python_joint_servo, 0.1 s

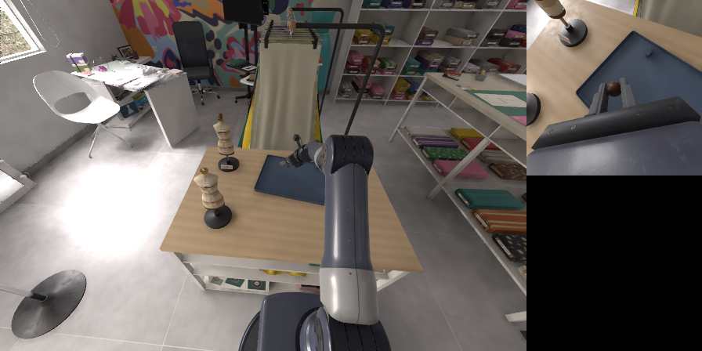R joints -1 62 58 51 39 100, 747 124 901, 46 50 -73, 73 -68 0, 24. Torso joints 507. Base. Head 6 45. Camera 23 161 1534, 70 7 -71, 10 -100 0
arm.servo_j([-0.021, 1.081, 1.012, 0.886, 0.683, 1.739])
arm.gripper.move(0.024)
torso.move(0.507)
base.move(0.000, 0.000, 0.000)
head.move(0.098, 0.794)

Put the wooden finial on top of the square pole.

arm.servo_j([-0.064, 0.991, 1.105, 0.894, 0.715, 1.695])
arm.gripper.move(0.000)
